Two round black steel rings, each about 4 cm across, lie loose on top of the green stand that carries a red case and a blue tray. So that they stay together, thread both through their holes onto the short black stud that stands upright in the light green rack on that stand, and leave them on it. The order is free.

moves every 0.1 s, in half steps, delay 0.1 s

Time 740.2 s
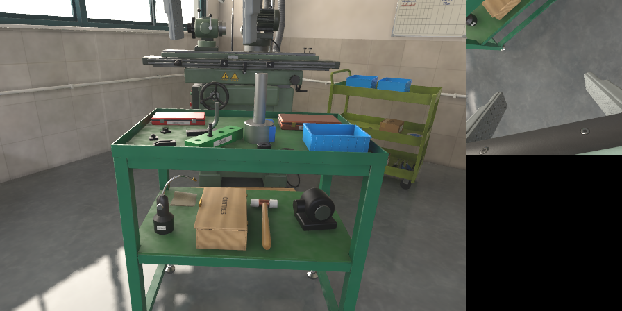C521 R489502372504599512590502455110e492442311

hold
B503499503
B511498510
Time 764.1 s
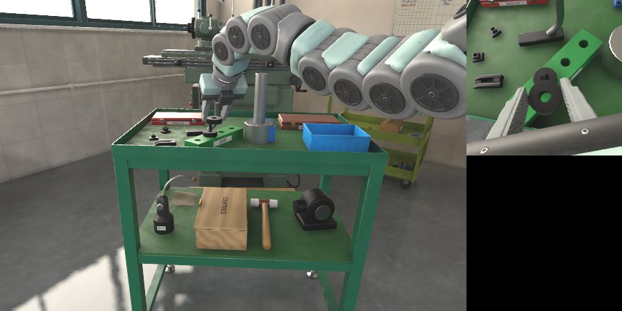C521 R484555468479576561595500533046e537510385

hold
hold
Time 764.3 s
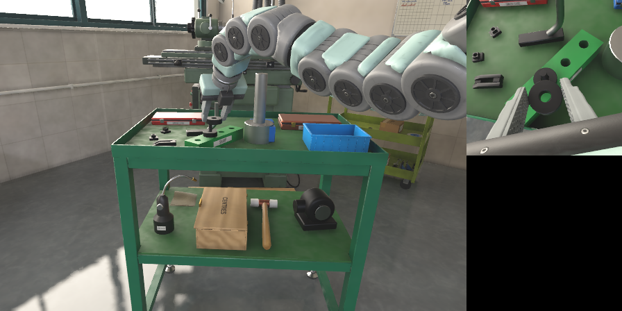C521 R484555468479576561595500533046e537510385

R501500506
R498500512
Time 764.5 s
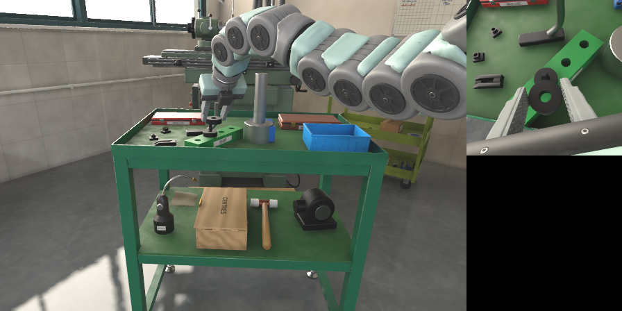C521 R484556469479576561595500533046e537510385

R494500521
R490498528
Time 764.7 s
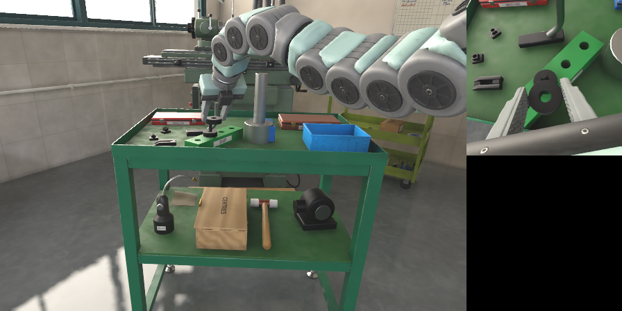C521 R483556471479577561595500533046e535509385

R487494535
R490498538500500500500
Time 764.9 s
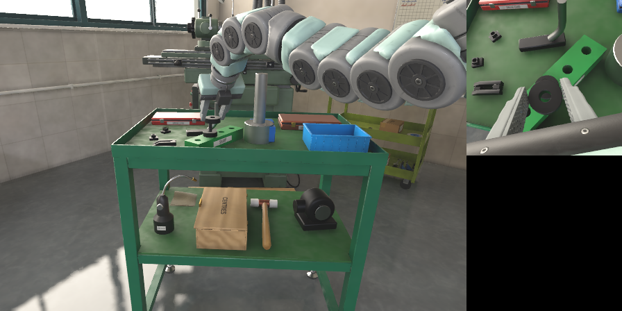C521 R482556474479577561595500533046e532506386

R489500532
R492504519
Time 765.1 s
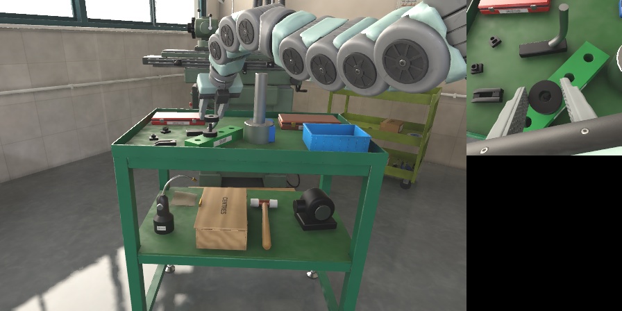C521 R481556478479577561594500533046e528503388

R495508509e487492500
R499508504e494496498
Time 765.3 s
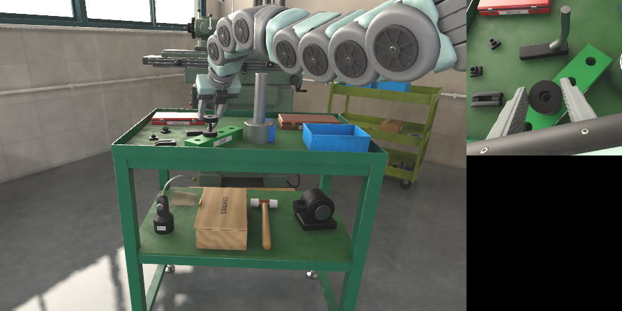C521 R480558479479577561594500533046e526502388

R500510500e497502497
R501514498e498504496
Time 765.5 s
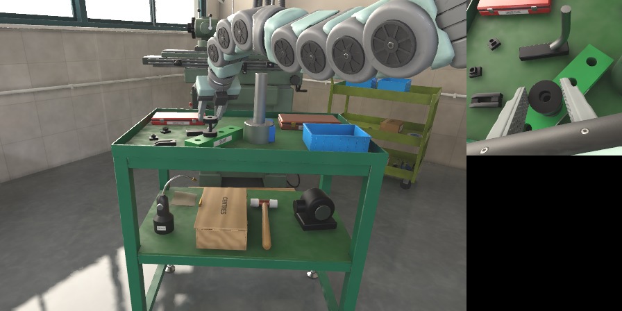C521 R480558479479576561594500533046e526502388

R500516500
R500516500
